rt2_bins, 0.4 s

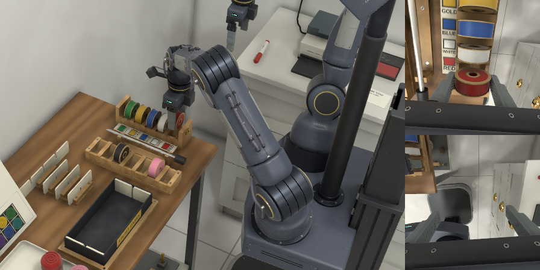R 361 -274 285, 0 0 -100, 0 -100 0, 110. L 455 -73 83, 0 0 -100, -7 -100 0, 57. Base. Camera -90 1312 1407, 23 -70 -68, -92 -38 7

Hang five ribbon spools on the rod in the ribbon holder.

0 128 128 128 128 128 128 0 129 129 120 128 128 128 134 128 128 128
